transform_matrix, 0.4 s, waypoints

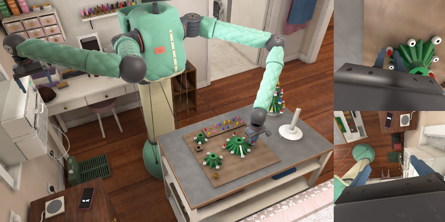R 293 -751 1393, 0 0 -100, 0 -100 0, 110. L 758 240 843, 0 0 -100, -10 -100 0, 24. Base. Camera 1425 -605 1977, -70 31 -65, 47 88 -9
right matrix: 1.000 0.001 -0.004 0.293 0.001 -1.000 0.001 -0.751 -0.004 -0.001 -1.000 1.393; gripper: 0.110
left matrix: 0.995 -0.097 -0.003 0.758 -0.097 -0.995 0.000 0.240 -0.003 0.000 -1.000 0.843; gripper: 0.024
base: 0.000 0.000 0.000

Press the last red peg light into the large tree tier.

right matrix: 1.000 0.000 -0.001 0.290 0.000 -1.000 0.001 -0.751 -0.001 -0.001 -1.000 1.393
left matrix: 0.995 -0.098 0.001 0.756 -0.098 -0.995 0.004 0.239 0.001 -0.004 -1.000 0.862
base: 0.000 0.001 0.000
